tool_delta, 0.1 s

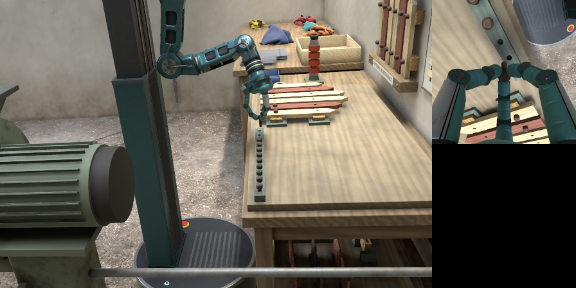R 108 520 1343, 1 100 -1, -44 1 90, 11, tips 0 -12 151, 12 7 152, -14 8 152. Base. Camera 1401, -4 42 91, 100 9 0

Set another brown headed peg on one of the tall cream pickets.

R460544488498500493511t500524485i468482473m533481472 B500500500
